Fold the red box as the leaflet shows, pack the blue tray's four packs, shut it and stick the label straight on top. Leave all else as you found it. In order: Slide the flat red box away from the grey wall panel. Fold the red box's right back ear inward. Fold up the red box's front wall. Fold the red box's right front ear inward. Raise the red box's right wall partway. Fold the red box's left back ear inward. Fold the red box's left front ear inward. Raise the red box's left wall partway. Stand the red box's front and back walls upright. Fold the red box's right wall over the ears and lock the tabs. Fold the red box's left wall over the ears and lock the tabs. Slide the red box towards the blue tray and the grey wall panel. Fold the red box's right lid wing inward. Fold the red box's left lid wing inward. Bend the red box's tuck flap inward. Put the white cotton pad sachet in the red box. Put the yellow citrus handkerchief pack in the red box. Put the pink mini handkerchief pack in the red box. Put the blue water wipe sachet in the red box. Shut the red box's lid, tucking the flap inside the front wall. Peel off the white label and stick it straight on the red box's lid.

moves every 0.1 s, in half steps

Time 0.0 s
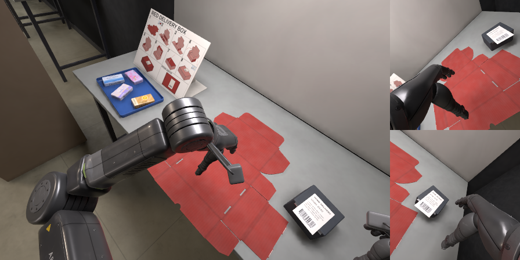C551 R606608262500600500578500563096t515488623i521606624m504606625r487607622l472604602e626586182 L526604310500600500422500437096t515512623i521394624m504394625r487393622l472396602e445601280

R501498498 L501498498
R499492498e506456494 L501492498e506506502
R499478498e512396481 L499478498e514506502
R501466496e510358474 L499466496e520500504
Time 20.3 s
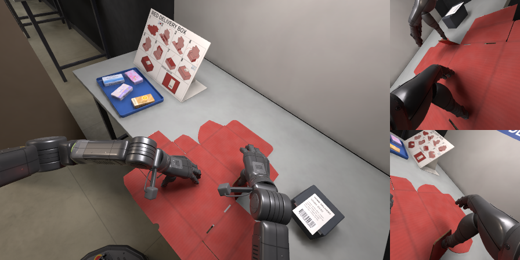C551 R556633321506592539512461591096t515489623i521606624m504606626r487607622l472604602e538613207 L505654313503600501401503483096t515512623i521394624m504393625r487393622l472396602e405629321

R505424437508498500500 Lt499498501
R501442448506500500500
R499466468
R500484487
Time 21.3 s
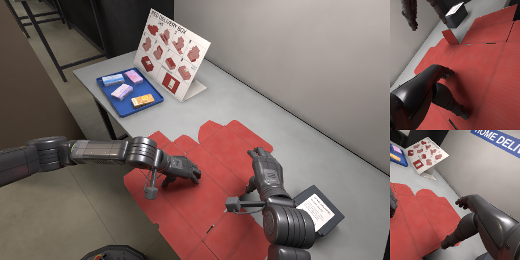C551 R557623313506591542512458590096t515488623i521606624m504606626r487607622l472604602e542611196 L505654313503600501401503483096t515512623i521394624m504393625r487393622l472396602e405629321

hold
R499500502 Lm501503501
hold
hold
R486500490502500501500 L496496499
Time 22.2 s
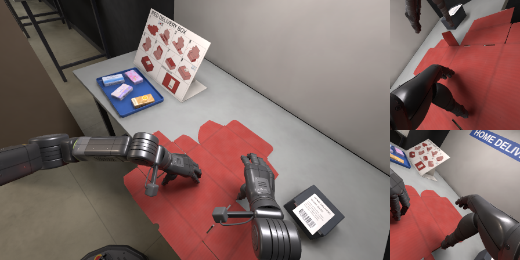C551 R549625306507590544514455588096t515488623i521606624m504606626r487607622l472604602e540616189 L505651314500600500401500487096t515511623i521394624m505396626r487393622l472396602e407627322

R421510430504506499500 L508490509500532500500
R420510432504506499500e480530435 L511496512500538500500
R420510432504508499500e477530439 L513496512500540500500m500499500
R420512432504508499500 L513498512500540500500
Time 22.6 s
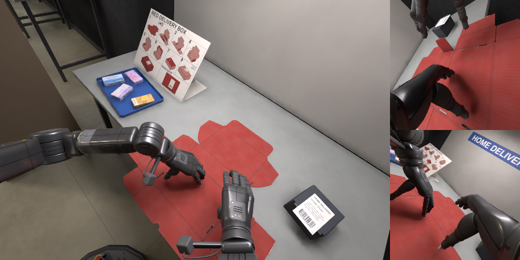C551 R534627293510588547517452586096t515488623i521606624m504606626r487607622l472604602e536622176 L507650315500600500401500510096t515512623i521394624m504394625r487393622l472396602e409623325

R421512430504506499500 L513496512501540498500
R420510432504506499500 L512496510501540498500
R420512432504506499500 L512496510500540500500
R420516432504506499500 L511496512500542500500
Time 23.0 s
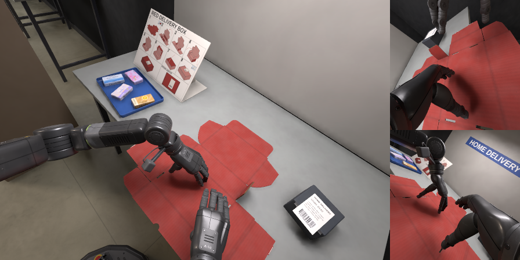C551 R518629280512586549521449583096t515488623i521606624m504606626r487607622l472604602e528629165 L510650318500600500407500537096t515512623i521394624m504394625r487393622l472396602e414619326

R424522435505506497500 L511496512500540500500
R430544447507508498500 L512496510500538500500
R440566465509508499500 L510500509500532500500
R458584487509508497500 L506508506500522500500
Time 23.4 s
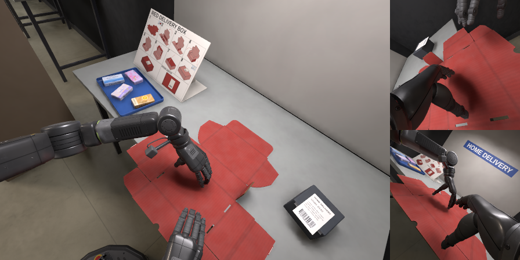C551 R505637270516583553525445580096t515488623i521606624m504606626r487607622l472604602e514637154 L513650320500600500419500559096t515512623i521394624m504394625r487393622l472396602e420616326

R474590503509506497500e419532465 L503518505500512500500
R486578510507504496500e439524479 L501530502500506500500
R496558513505504497500e458518493 L500534500
R510534522 L500524500
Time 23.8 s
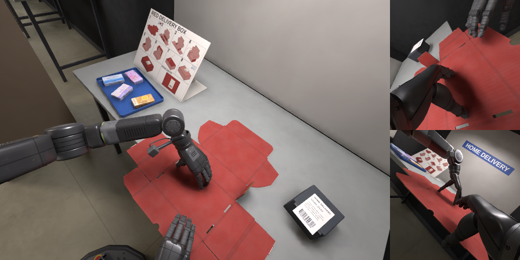C551 R502652271520580556526440576096t515488623i521606624m504606626r487607622l472604602e501642149 L513654320500600499423501564096t515512623i521394624m504394625r487393622l472396602e422616325

R522516530
R527496529
R521480521 Lt500501500m500499501
R514456515495500503500
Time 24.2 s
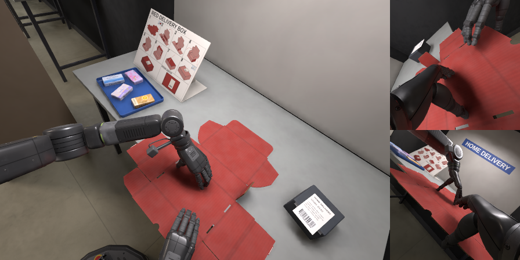C551 R505653276520580556527440575096t516487623i521606624m504606626r487607622l472604602e503643154 L514654320502600499423502564096t515512623i521394624m504394625r487393622l472396602e422617325

R512436514491500503500
R516428522486502504500t499503501 Lm500498501
R525434528484502504500t499505502
R534442540484504505500t498507502
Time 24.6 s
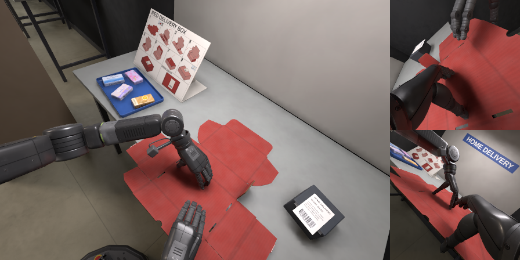C551 R508642279518585550529447580096t516481621i521606624m504606626r487607622l472604602e513641164 L514654320502600499423502563096t515512623i521394624m502394625r487393622l472396602e422616325

R542448546484504505500t498510503 L494520498
R548462554484504505500t498512504e548474590 Lm503499501
R551474558484504505500t499512504e542472582
R553490558486506506500t499512504e530476572 Lm504499501
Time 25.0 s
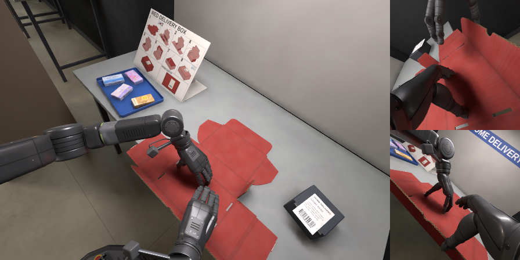C551 R517635288516590540533457584096t514485622i521606624m504606626r487607622l472604602e522637180 L514654321502600499423502563096t515511623i521394624m502393625r487393622l472396602e422617325

R554504556488508505500
R551518551491508503500t500510503 Lm504500501
R545526543493510502500 Lt501502499
R538530534498508501500
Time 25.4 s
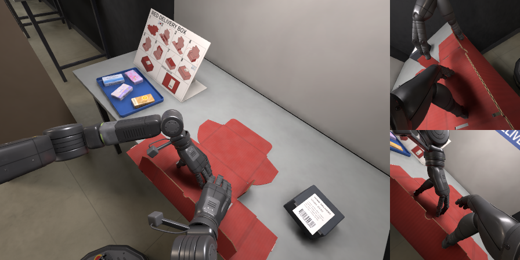C551 R526637297515594532539465585096t515490624i521606624m504606626r487607622l472604602e524635191 L514654321502600499423502563096t515512623i521394624m504392625r487393622l472396602e422617325

R530528526498506499500t500506502 Lm503502501
R518518516500504500500
R507508504t500506502
R492496491505496497500 Lm502503501
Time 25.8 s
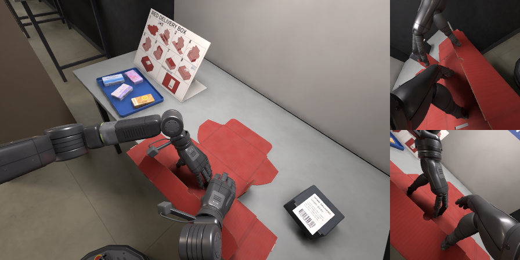C551 R530640300515594530542466584096t516487623i521606624m504606626r487607622l472604602e524635193 L514654321503600499423503563096t515512623i521394624m504392625r487393622l472396602e422617324

R479484479507492496500
R466472469512490495500t499507502 Lm502504501
R458468460512488493500 Lt500499500
R450476451514488494500t500503501
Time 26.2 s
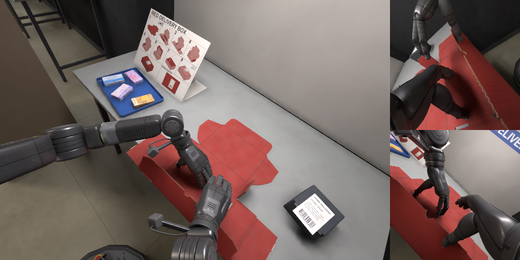C551 R524636295516592536536461584096t514492624i521606624m504606626r487607622l472604602e524636188 L514655320503600499423503563096t515513622i521394624m504392625r487393622l472396602e422617324

R447488448512488495500t501502500 Lt500498501m502504502
R448496451511488497500t501500500e491508439 Lt500497501m502505502
R455500457509490499500t501499500e493504448 Lt501496501
R473500473t500497499e494502465
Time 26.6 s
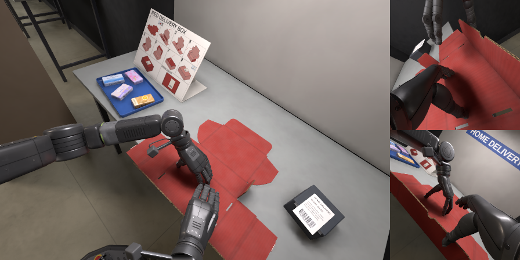C551 R515635286515588544529453584096t515493624i521606624m504606626r487607622l472604602e522637177 L514654321503600499423503563096t515512623i521394624m504392625r487393622l472396602e422617325

Rt500495499 Lt501496501m502506502
hold
Lt500497500
Lm501507501
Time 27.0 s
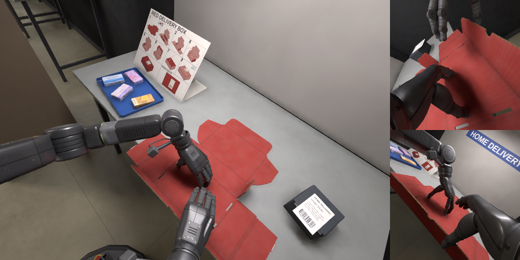C551 R513635285515588545528453583096t515488623i521606624m504606626r487607622l472604602e521638175 L514654321502600499423503563096t516511623i521394624m504392625r487393622l472396602e422617325

hold
Lm501508502
R498498499
Lm502508502
Lm502508502
hold
hold
Lm502509502
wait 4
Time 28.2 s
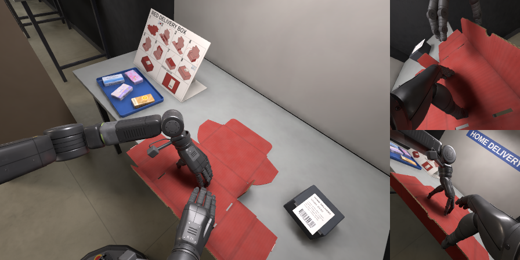C551 R513635285515588545528453583096t515488623i521606624m504606626r487607622l472604602e521638175 L514654320502600499423502564096t515510622i521394624m504393625r487393622l472396602e422617324

Lm502509502
Lm502510502
hold
R504500495501498498500
R518506482501496498500
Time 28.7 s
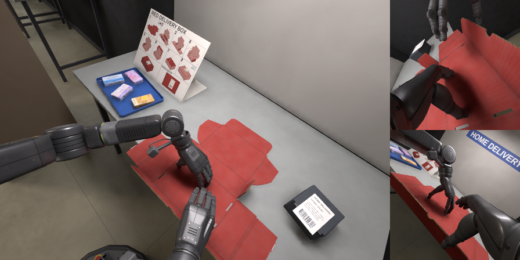C551 R514635285515588545527452584096t515488623i521606624m504606626r487607622l472604602e521637174 L514654320502600499423503564096t515510622i521394624m504393625r487393622l472396602e422617324

R534516462498492499500
R556526440498486501500
R569530425498484501500
R570526427500486500500 Lm502511502
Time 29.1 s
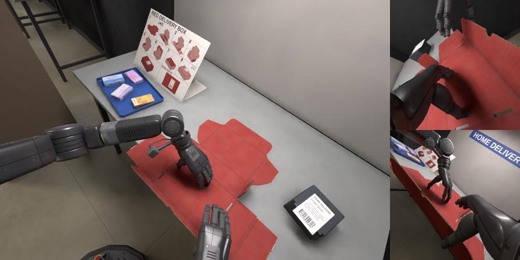C551 R525640273511589545520454586096t515488623i521606624m504606626r487607622l472604602e527627157 L514654320502600499423503564096t515510622i521394624m504393625r487393622l472396602e422617324

R558516447502492501500 Lm502511501
R547502475504500499500
R539488503506506500500 L491514501
R539476531507502498500 Lm501508502
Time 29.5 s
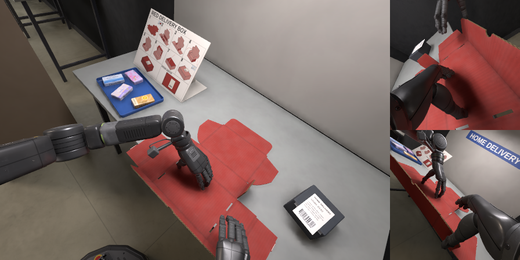C551 R534640268511587548520451585096t515488623i521606624m504606626r487607622l472604602e529618147 L514654320502600499423502564096t515509622i521394624m505396625r487393622l472396602e422617324

R535470550504496499500 Lt501498501m501507502
R523472561501486498500 Lm501506502
R507474567498482499500
R487480569498480499500 Lt501499500m501504501
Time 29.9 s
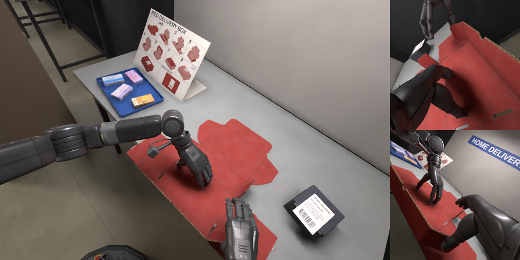C551 R538635280507587549512450586096t515486622i521606624m504606626r487607622l472604602e535616156 L514654320502600499423503564096t515509623i521394624m505398625r487393622l472396602e422617324

R471484567496482501500 Lm500503501
R456492562494486500500t501503501 Lm500502502
R446498553494490500500 Lm500501502
R435506541494496500500 Lm500500501
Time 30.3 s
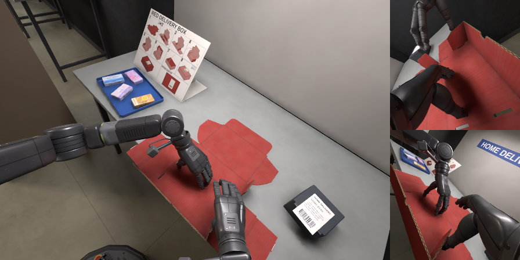C551 R529634291503589546504454589096t514487622i521606624m504606626r487607622l472604602e538618170 L514654320503600499423503564096t516508623i521394624m505397626r487393622l472396602e422617325

R431512527494498500500t502503501 Lm500500501
R430518510494500500500t502503501 Lm499499501
R440520496496500501500
R459516490 Lm499499501
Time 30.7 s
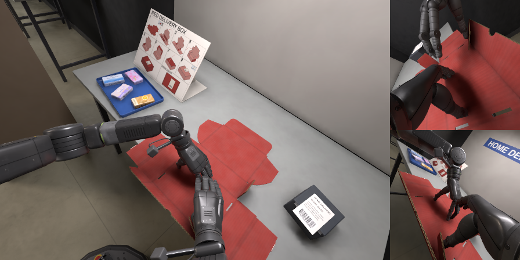C551 R517638293502590543504457590096t514490623i521606624m504606626r487607622l472604602e534624177 L514654320502600499423503564096t515508623i521394624m505396626r487393622l472396602e422617325

Rt502501500 Lt501500500m499498501
R503500497t502500500
R522492503 Lm499497500
R544484507502500501500t502499499
